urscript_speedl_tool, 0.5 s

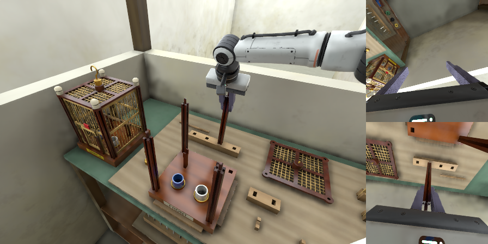R 172 356 570, 21 91 36, -87 0 50, 20. L -461 160 -3, -36 87 35, -70 0 -71, 128. Base. Head -25 37. Camera 590, 0 60 80, 100 0 0

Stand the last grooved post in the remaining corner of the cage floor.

speedl(in_tool([-0.010, -0.021, -0.090, 0.00, 0.00, 0.00]), a=5) # right
rq_move(255) # right
speedl(in_tool([0.000, 0.000, 0.000, 0.00, 0.00, 0.00]), a=5) # left
rq_move(0) # left
set_base([0.000, 0.000, 0.000])
set_head([0.00, 0.00])
